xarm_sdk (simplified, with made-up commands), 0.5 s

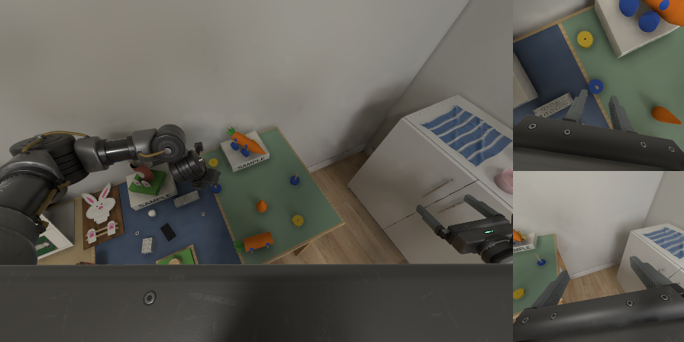R 322 -500 266, 91 4 -42, 15 -96 22, 110. L 486 169 110, 32 -9 -94, -24 -97 1, 40. Base. Head 0 58. Camera 119 -1 770, 52 0 -85, 0 -100 0
right.set_servo_cartesian([321.7, -499.9, 265.7, 151.9, -61.9, 33.9])
right.set_gripper_position(850)
left.set_servo_cartesian([486.1, 169.0, 110.1, 179.4, -19.4, -13.5])
left.set_gripper_position(309)
base.move(0.0, 0.0, 0.0)
head.move(-0.1, 58.4)

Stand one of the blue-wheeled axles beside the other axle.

right.set_servo_cartesian([321.4, -499.6, 265.9, 151.9, -61.9, 33.9])
left.set_servo_cartesian([488.6, 172.5, 98.8, 179.8, -18.9, -12.1])
